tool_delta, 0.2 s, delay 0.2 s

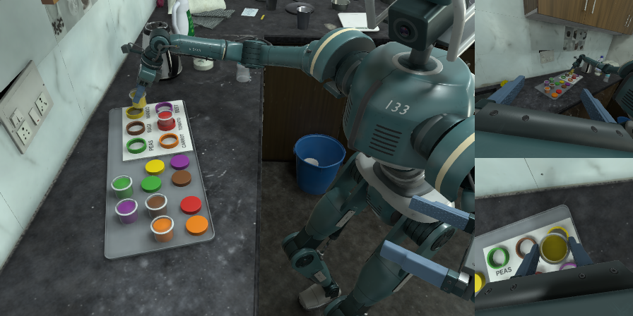R -343 695 1098, -48 88 -7, -11 1 99, 56. L 224 412 318, -79 7 61, 61 16 78, 110. Base. Camera 1652, -1 67 74, 100 1 0

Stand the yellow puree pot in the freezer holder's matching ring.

R497504505500500501498 L500500500 B500500500
